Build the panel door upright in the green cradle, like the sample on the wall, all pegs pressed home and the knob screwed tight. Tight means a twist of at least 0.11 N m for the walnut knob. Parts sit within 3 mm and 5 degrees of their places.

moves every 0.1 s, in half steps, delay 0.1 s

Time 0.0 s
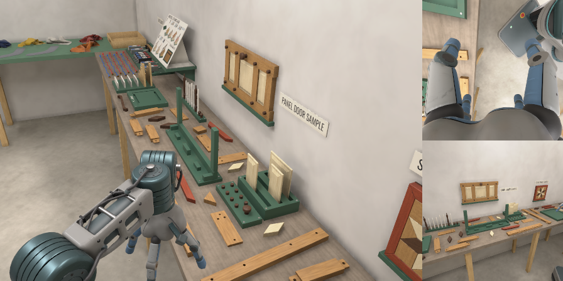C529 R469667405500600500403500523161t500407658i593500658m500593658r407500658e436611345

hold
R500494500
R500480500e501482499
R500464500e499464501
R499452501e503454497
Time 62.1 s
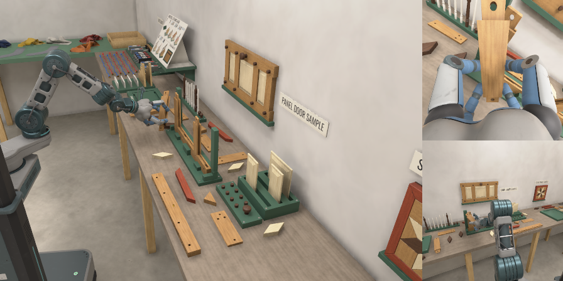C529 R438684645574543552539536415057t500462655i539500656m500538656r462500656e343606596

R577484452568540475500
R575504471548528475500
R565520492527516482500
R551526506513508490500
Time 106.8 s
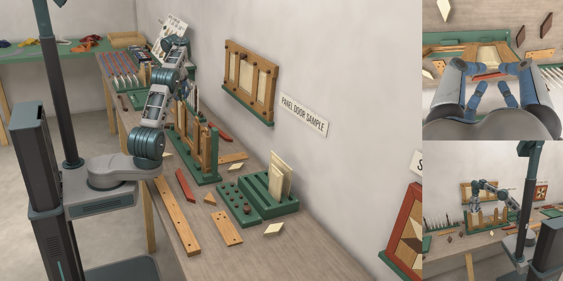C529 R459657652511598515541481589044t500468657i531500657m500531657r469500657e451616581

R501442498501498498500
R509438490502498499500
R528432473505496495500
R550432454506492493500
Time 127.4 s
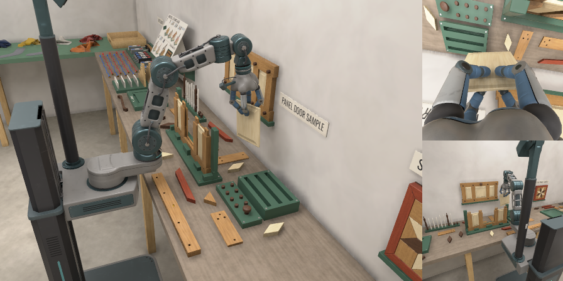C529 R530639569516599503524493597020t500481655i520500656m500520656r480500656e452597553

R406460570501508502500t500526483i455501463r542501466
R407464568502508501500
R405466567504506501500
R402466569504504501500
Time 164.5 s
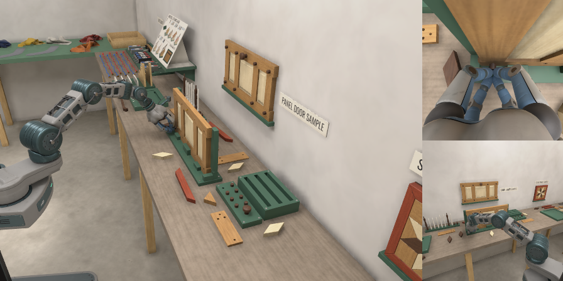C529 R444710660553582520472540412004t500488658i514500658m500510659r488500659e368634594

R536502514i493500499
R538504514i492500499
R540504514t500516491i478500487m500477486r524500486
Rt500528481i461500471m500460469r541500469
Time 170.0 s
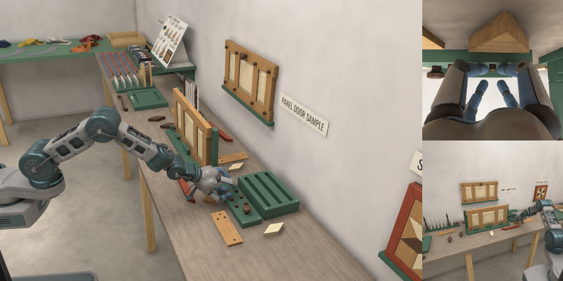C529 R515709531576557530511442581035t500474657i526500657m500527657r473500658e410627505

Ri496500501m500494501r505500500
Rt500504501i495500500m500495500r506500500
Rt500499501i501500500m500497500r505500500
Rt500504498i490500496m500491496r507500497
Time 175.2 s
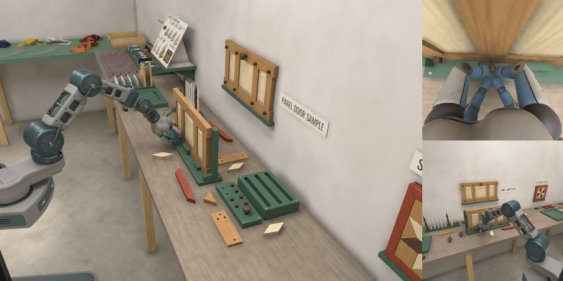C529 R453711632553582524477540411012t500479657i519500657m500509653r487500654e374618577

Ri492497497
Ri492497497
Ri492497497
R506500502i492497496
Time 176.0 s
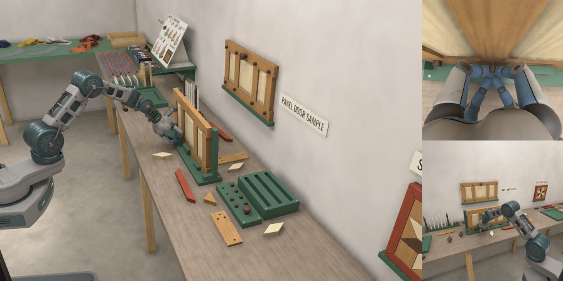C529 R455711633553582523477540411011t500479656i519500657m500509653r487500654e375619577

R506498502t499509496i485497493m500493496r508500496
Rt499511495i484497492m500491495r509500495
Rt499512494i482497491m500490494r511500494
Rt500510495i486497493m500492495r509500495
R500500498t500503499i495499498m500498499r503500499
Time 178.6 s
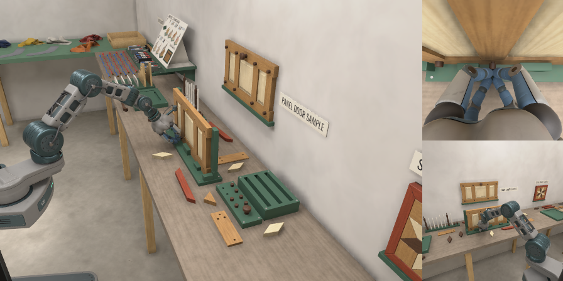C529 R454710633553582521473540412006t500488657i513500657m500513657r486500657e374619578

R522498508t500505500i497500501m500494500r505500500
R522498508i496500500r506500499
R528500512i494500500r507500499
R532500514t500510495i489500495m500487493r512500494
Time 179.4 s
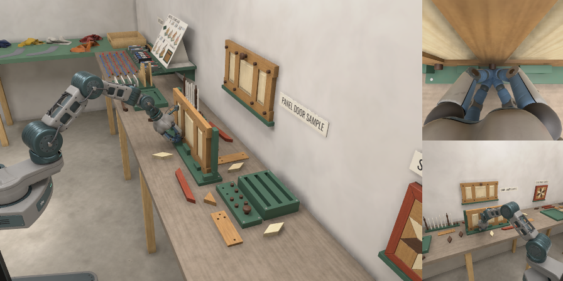C529 R455710634551583520472539412000t500491659i510500658m500508658r490500658e376621579

hold
R534500514t500535472i454500457m500454455r545500457
R520500508t500524481i466500471m500466470r534500471
R500498500t500500494i493500491m500494491r507500491
R476494490t500483500i515500500m500517499r485500500
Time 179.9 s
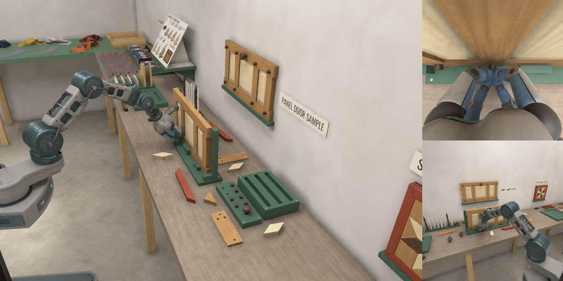C529 R455710634552583521472540412000t500491658i510500657m500508658r490500657e376621579

R454490476500496500500t500481500i517500501m500519500r483500500
R459488450490478504500t500485502r485500502
R485490424482456508500r491500501
R519492396478438510500
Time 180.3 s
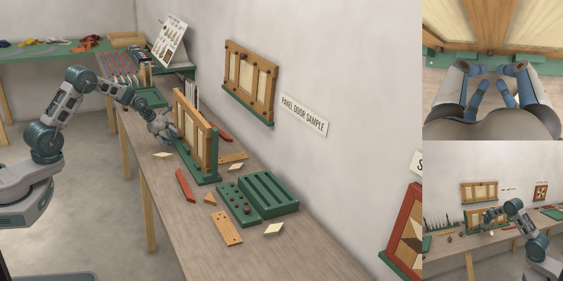C529 R448708626550584523482536408033t500473657i525500657m500525657r475500657e372614574

R539492382476426506500
R549492381480422500500
R551492383484422494500
R555488381486424486500
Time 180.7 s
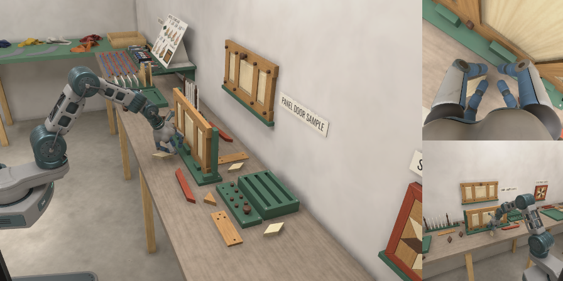C529 R456707603534589531532521407036t500473657i527500657m500527657r473500657e381608554

R557484383488426480500
R555484385488430474500
R557482385488432466500
R559480389486434460500
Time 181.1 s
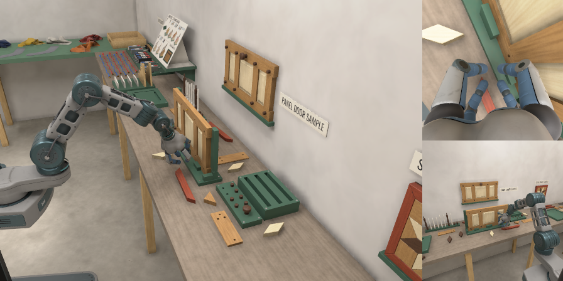C529 R467703578530587540577502436036t500473657i527500657m500527657r473500657e391608533

R561478393485436454500
R565476399479438448500
R569474401473440442500
R571474409467442440500
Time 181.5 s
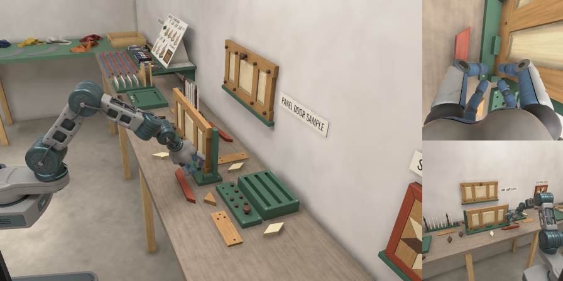C529 R481698555540580544592465480036t500473657i527500657m500527657r473500657e395609516

R573472415461444438500
R571474421455448437500
R571478423451452439500
R571482427447456441500
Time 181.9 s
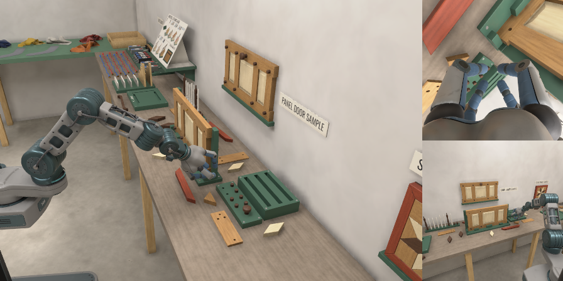C529 R497692537557571541564430531036t500473657i527500657m500527657r473500657e398612506

R569492433445460443500
R565512445445464449500
R561530455448472457500
R546546477464482472500
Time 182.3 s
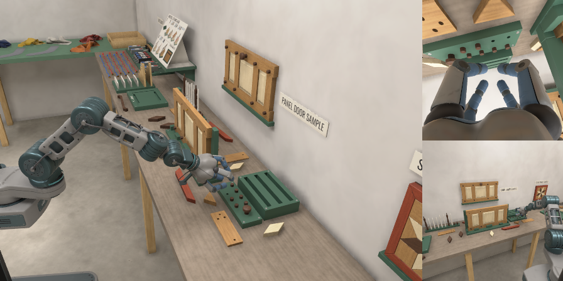C529 R512692523572560534521434572036t500473657i527500657m500527657r473500657e403617499

R530552494482492488500
R518550504494498496500
R512542506
R506524504
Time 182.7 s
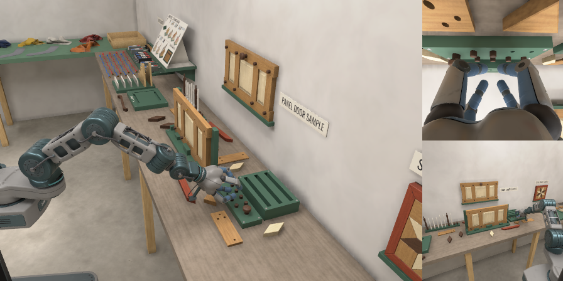C529 R519703521576558531511442581036t500473657i527500657m500527657r473500657e409626499

hold
hold
R498510500
R498522500
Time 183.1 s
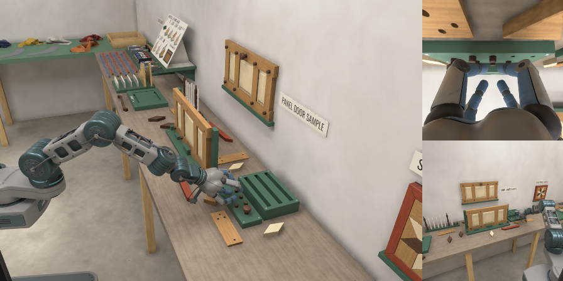C529 R519705521576557531511442581036t500473657i527500657m500527657r473500657e411628499

R498524500
R498520500500502500500
R500510500
hold
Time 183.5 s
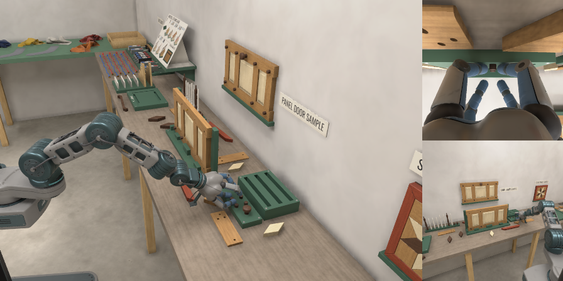C529 R519709521576557530511442581035t500473657i526500657m500527657r473500657e412630499

hold
Rt500509500i491500500m500490500r510500500
Rt500504498i493500497m500492497r508500497
R500504502t500510496i484500493m500483493r517500493
Rt500511495i482500491m500482491r518500491
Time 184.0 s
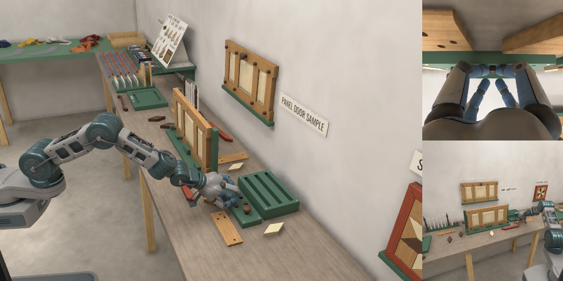C529 R519709521576558530512442581023t500478656i521500656m500520656r480500656e412630499

Rt500506498i491500497m500493497r507500497
Rt500504499i495500499m500502501r499500501
R500494500i495500498r497500502
R500480500m500502501
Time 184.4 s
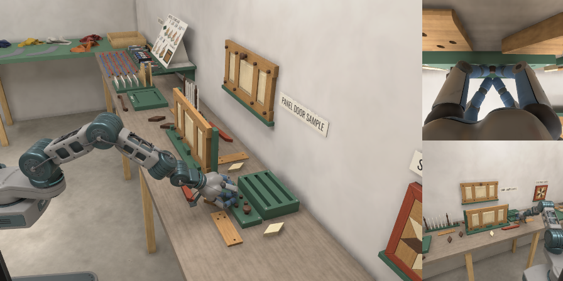C529 R519709521576557530512442581014t500479656i520500656m500513652r488500653e412630500

R500470500i493500497
R500466500
R496466502502502502500
R494458506506504504500
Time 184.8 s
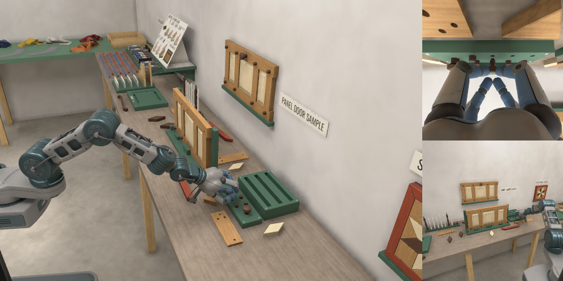C529 R519703521576558530512442581016t500479656i520500656m500514653r487500653e410627500

R482456516516514510500
R466460530530528520500
R447472545542542530500i492499496m500499499r501500499
R435490555550552537500t500506497i490499495m500496498r503500498
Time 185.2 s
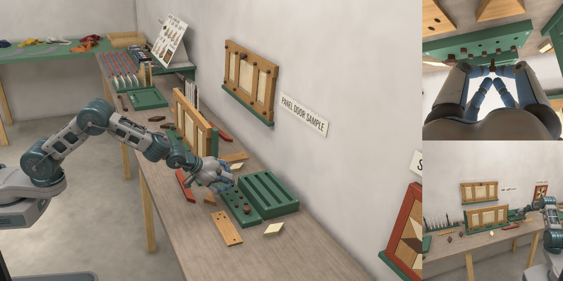C529 R514695526574561528530432567016t500479656i520500656m500514653r487500653e405619503

R425508563554558541500t500508496i488499494m500494497r505500497
R417518569554560541500t500509496i486499493m500493497r507500496
R415522573552562539500t500510495i484499492m500493496r508500496
R415526575552564539500t500511495i482499490m500491495r509500495
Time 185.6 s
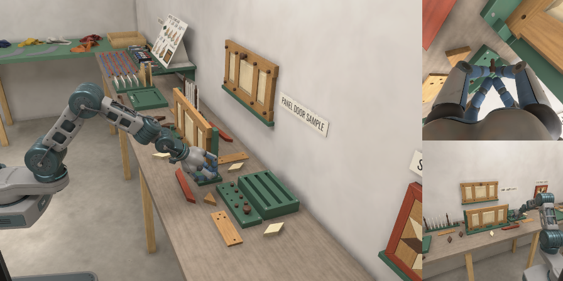C529 R497697540566571524569430517012t500480656i519500656m500511652r489500652e396610514

R421528575552566537500i482499491
R429526575550566533500i483499491m500492496
R435522573548568529500i483499491
R441520569550570529500
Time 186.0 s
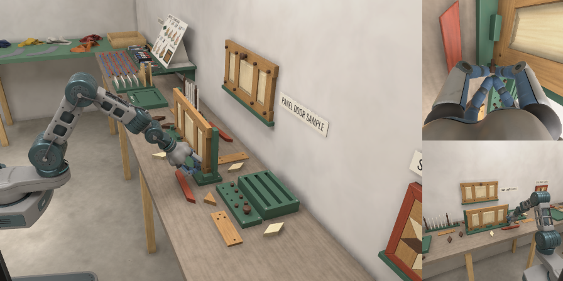C529 R480702556559578522577454457011t500480655i519500656m500510651r490500651e389606527

R447520563550570527500
R453518559550572525500
R457514560548572523500
R459514558548572523500
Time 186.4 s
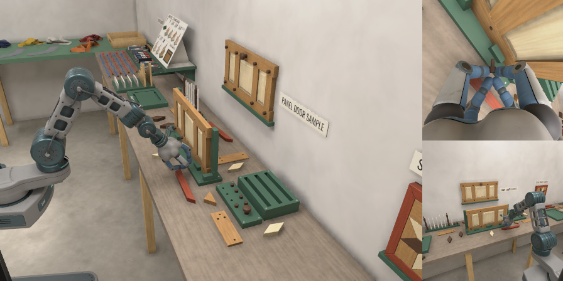C529 R469706570555580522546492412011t500480655i519500655m500510651r490500651e383605537

R465514554548572523500i483499491
R471514552548570523500i483499491
R485514548544564518500i483499491
R504516544534554514500i483498491
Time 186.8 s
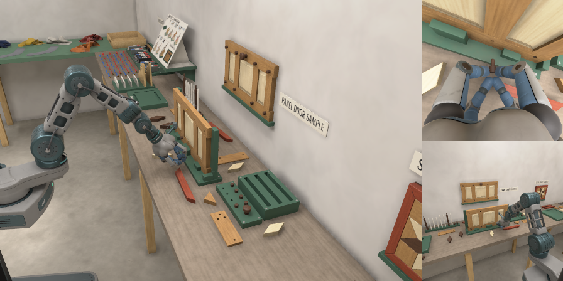C529 R462709582553582522495529404011t500480655i519500655m500510652r490500651e380605547

R522512536522536510500i483498491
R532506526510516504500i483498491
R528500512t500508496i486498492m500496497r504500497
R514498504t500504499i493498497m500502501r498500501
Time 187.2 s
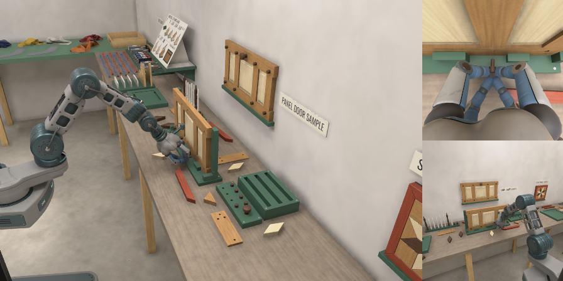C529 R467712588553582521472540413011t500480655i519500655m500510652r490500651e382609553

Rt500503499i495498498m500504502r496500502
R500500500i495498498
Ri494498497
R502500500502498498500i494498497
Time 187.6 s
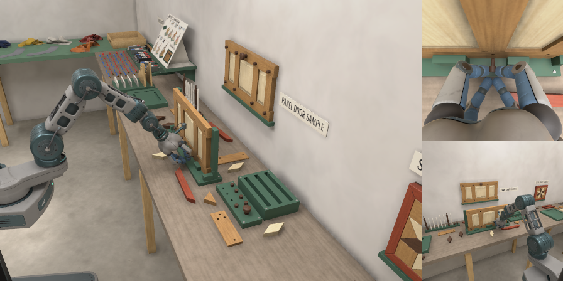C529 R468711589553582521473540413015t500479656i520500656m500513653r487500653e383610553

R506498500502494498500i494498497
R508498498500492498500i494498497
R510500500500494498500i494498497
R508500504i494498497
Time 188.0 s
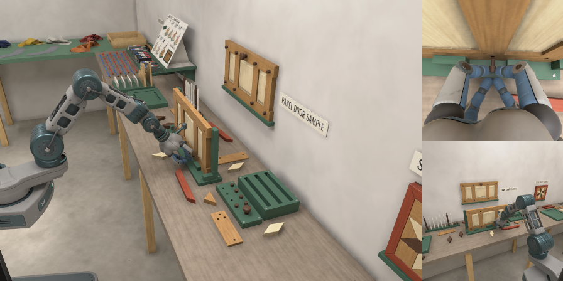C529 R469711589553581524477541412016t500479656i520500656m500514653r486500653e384610552

R508500504i494498497
R506500502i494497497
Ri494497497
Ri494497497
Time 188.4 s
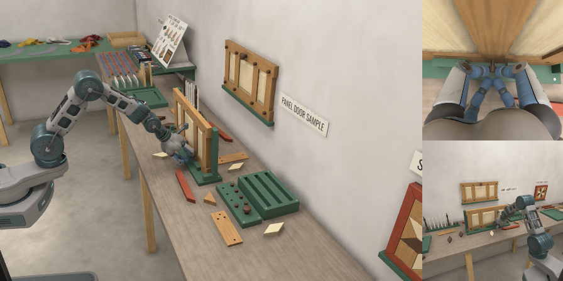C529 R470711589554581524477541412016t500479656i520500656m500514653r486500653e385611552

Ri494497497
Ri494497497
R504500502i494497497
R508500504i494497497
R512500506i494497498
R516500506t500505498i493497497m500499499r501500499
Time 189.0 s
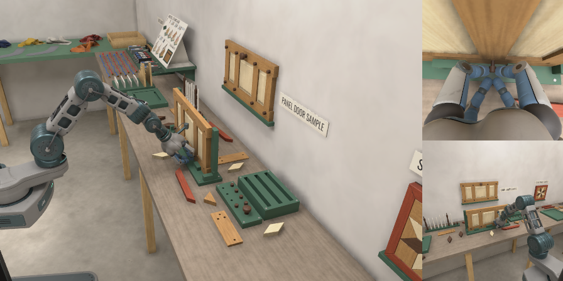C529 R471711590554581524477541412015t500479656i519500655m500514653r486500653e386612552

R516500504t499506497i491497496m500497498r503500498
R508500502t499507497i489497495m500495497r505500497
Rt499508497i487497494m500493497r507500497
Rt499510496i485497492m500492496r508500496
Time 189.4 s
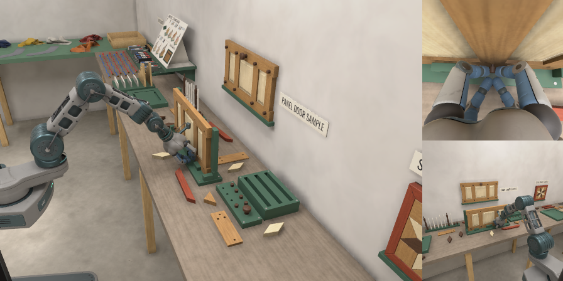C529 R473711590553581524477541412013t500480656i519500655m500512652r488500652e387613552

Rt499511495i483497491m500491495r509500495
R502498500t500505498i491498496m500496498r504500498
R496498498t500499500i501500500m500501500r499500500
R490500496t500497500i502500500m500503500r497500500
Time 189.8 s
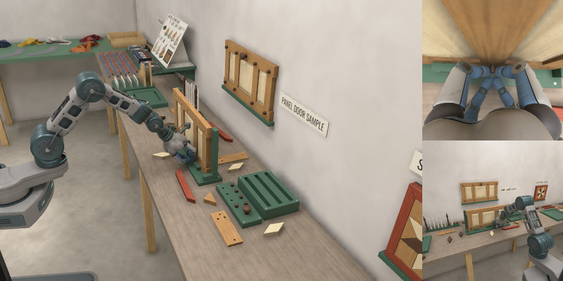C529 R473711590554581524477541412012t500480656i519500655m500510652r490500652e387613552

R486500494i502500500m500503500r497500500
R484500494r498500500
R486500494
R490500496t500499501i502500501m500506503r494500503
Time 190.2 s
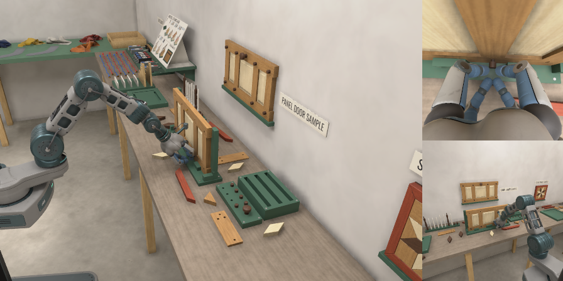C529 R470711589554581524477541412017t500477656i521500656m500513652r487500652e385611552

Rt500498501i504500501m500509504r491500504
Rt500497501m500510504r490500504
Ri504500501m500508503r492500503
Rt500498501
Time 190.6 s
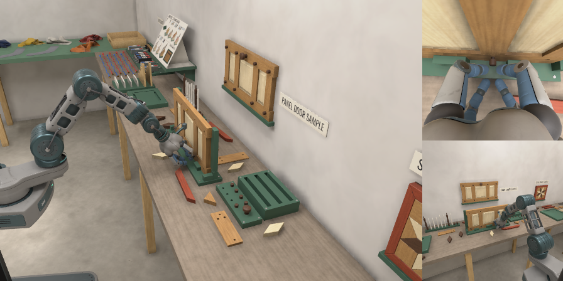C529 R469711589554581524477541412028t500475657i524500657m500522656r478500656e385611552

R500498500t500504501i497500501m500499502r502500502
R502496502500502500500r503500501
R504496502500504502500t500505500i496500500m500496500
R504496504500504502500t500506500i495500500m500495500r505500500
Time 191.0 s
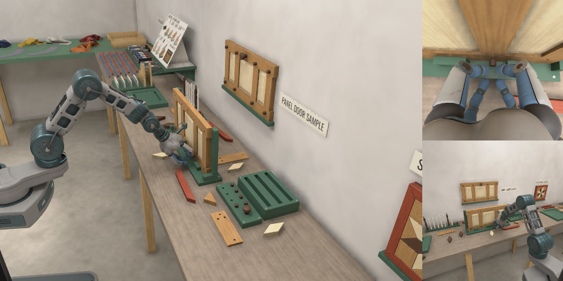C529 R469711589554581524476541412026t500478658i523500658m500523658r478500658e384611552

R504496502500504502500t500506500i495500500m500495500r505500500
R504496502500504502500t500506500i495500500m500495500r505500500
R506496504t500506500i495500500m500495500r505500500
R510498504t500506500i495500500m500495500r505500500
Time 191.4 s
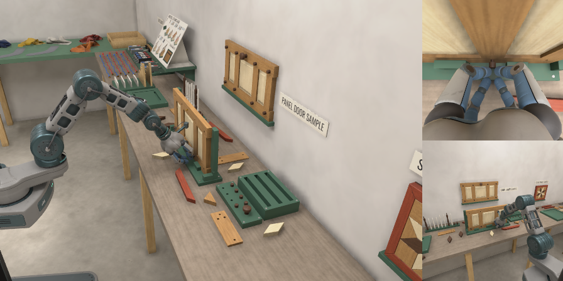C529 R470710590553582522473541413014t500485658i518500658m500517658r483500658e384611553

R512500504t500506500i495500500m500495500r505500500
R516500506t500506500i495500500m500495500r505500500
R520498508t500506499i494500499m500495500r506500500
R522496510500500498500i495500500m500494500r506500499
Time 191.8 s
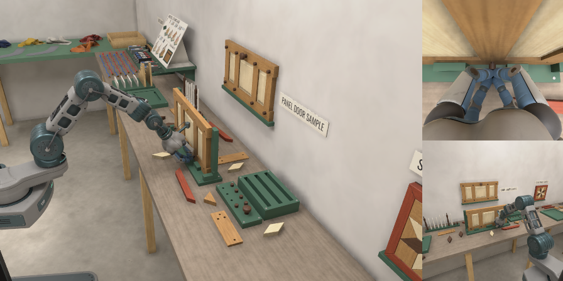C529 R471711590552582522473540413003t500490659i512500657m500512658r487500658e385612553

R526496510i495500500m500494500r507500499
R526498510i494500500m500494499
R530498514t500509496i490500495m500488494r513500494
R536498516t500522486i471500480m500469478r532500478
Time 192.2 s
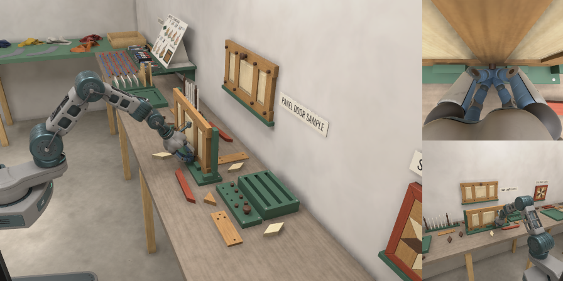C529 R472710590552583521472539412001t500491659i511500659m500511660r488500660e387613554

R538498516t500533476i457500463m500455460r546500460
Rt500536471i454500456m500452453r549500452
Rt500535472i455500457m500453454r548500453
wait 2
R520496508t500531476i459500463m500458460r543500460
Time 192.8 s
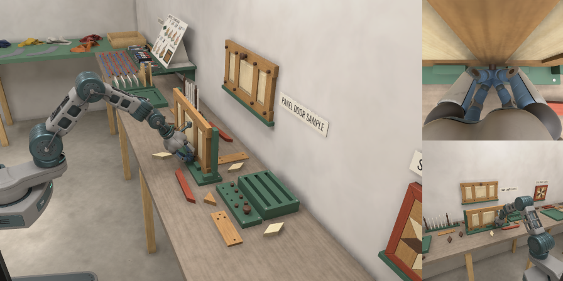C529 R473710591551583521472539412000t500492658i509500657m500508658r491500658e387614554

R502496500t500512489i479500483m500479482r522500481
R478494492t500488498i507500497m500508496r493500496
R456488478498496498500t500481500i518500501m500519500r482500500
R456484458488480498500i517500502r483500501
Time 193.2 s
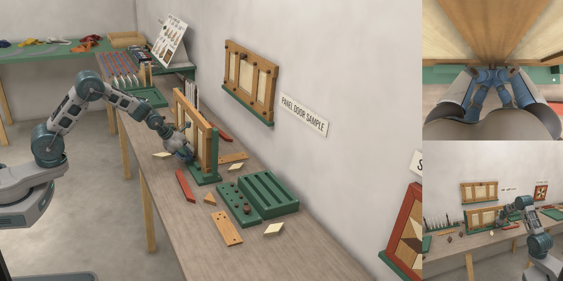C529 R471710590553582522473541413000t500490656i511500656m500510656r489500656e385611553

R479480440476460494500
R507480422466442490500
R529478412460430486500
R545476408456426482500
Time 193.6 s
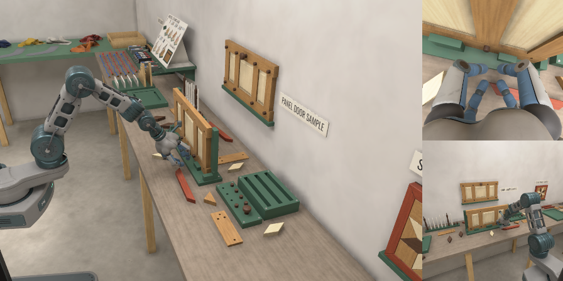C529 R466706578552583522500526404035t500473658i527500657m500527658r473500657e381605544

R553474405456424478500
R557472407456426476500
R561472407456428472500
R561472411456428468500
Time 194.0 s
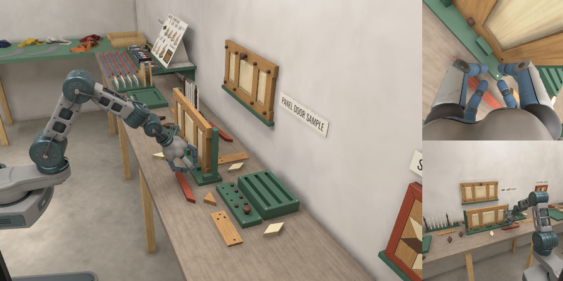C529 R477700558552582524553491416036t500473658i527500658m500527658r472500658e386605530

R563470413456430466500
R565472417454432463500
R563474421452434461500
R563476427450438459500
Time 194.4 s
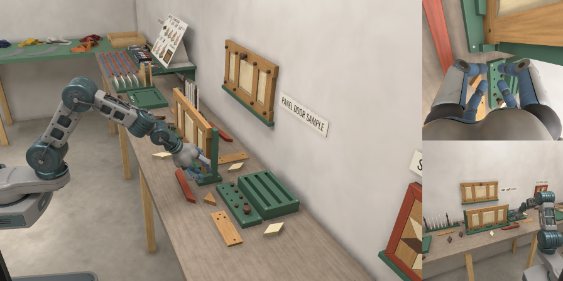C529 R490694539559577526579453461036t500473658i528500658m500527658r472500658e391607516

R559478431448440459500
R557482435446440459500
R557488437444442461500
R557496441442444461500
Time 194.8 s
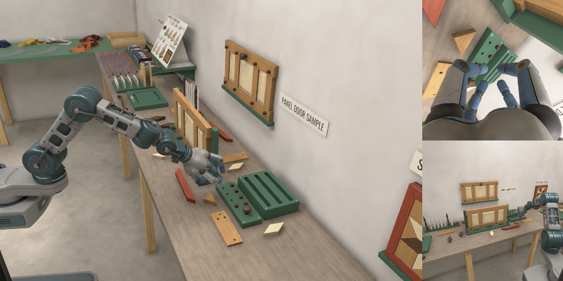C529 R504689524568568528565427520036t500473658i528500658m500527658r472500658e397611505

R555506449442444459500
R550526459446450463500
R548542467454460469500
R538552484470474480500
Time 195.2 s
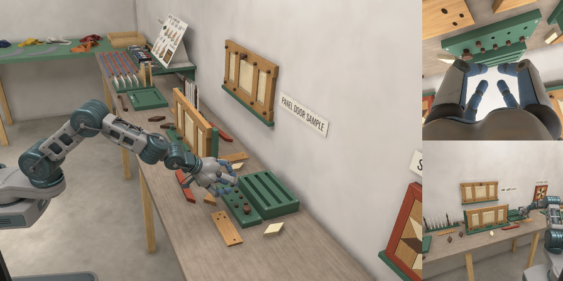C529 R516691513574560530526433570036t500473658i528500658m500527658r472500658e404619496

R526554498
R516548506496498496500
R510540506
R506524504
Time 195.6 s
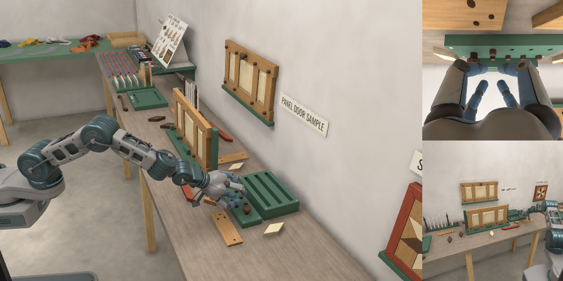C529 R522702511576557531511442581036t500473658i528500658m500527658r472500658e411630493

hold
hold
hold
R500510500
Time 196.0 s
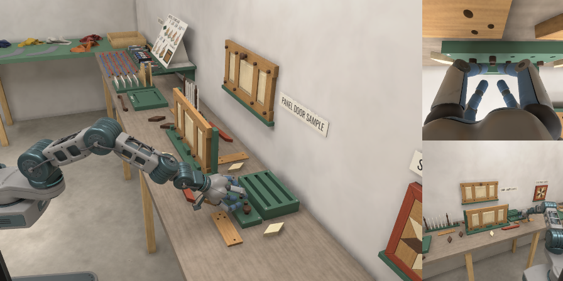C529 R523705512576557530511442581036t500473658i528500658m500527658r472500658e412632494

R500520500500502502500
R500524500
R500520500
R498510500
